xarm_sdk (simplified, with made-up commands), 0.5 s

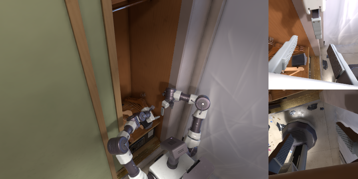R 409 -334 387, 0 0 -100, 0 -100 0, 104. L 419 -208 453, 7 -84 -54, -92 16 -36, 71. Camera -200 493 1657, 55 -43 -71, -63 -78 -2
right.set_servo_cartesian([408.6, -333.5, 386.9, -179.9, 0.1, 0.0])
right.set_gripper_position(850)
left.set_servo_cartesian([419.0, -207.8, 453.1, -146.4, -49.6, -126.6])
left.set_gripper_position(581)

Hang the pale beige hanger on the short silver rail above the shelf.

right.set_servo_cartesian([408.5, -333.3, 386.9, -179.9, 0.0, 0.0])
left.set_servo_cartesian([534.3, -242.1, 379.1, -127.4, -58.5, -115.1])
left.set_gripper_position(469)
